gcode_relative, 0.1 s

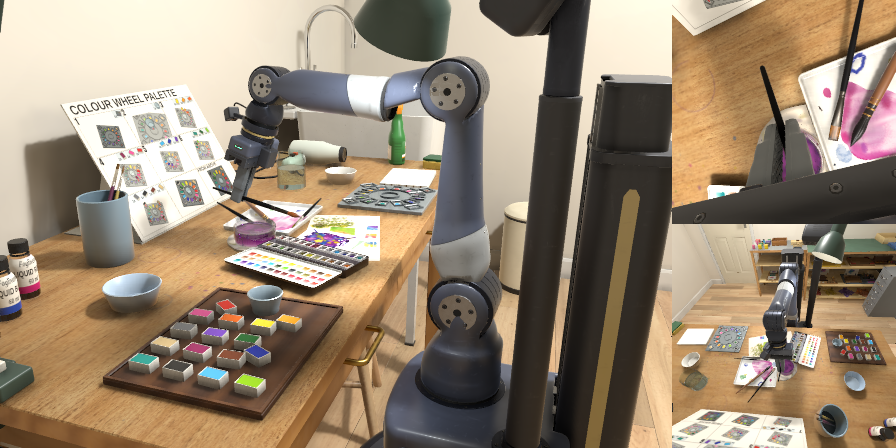R 510 -12 89, 33 7 -94, -5 -99 -9, 7. Base. Camera -57 970 402, 33 -89 -32, -94 -35 -1

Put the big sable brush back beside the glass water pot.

G91 G1 X1.8 Y-2.7 Z-3.1 A-0.3 B1.7 C-3.8 S0.0
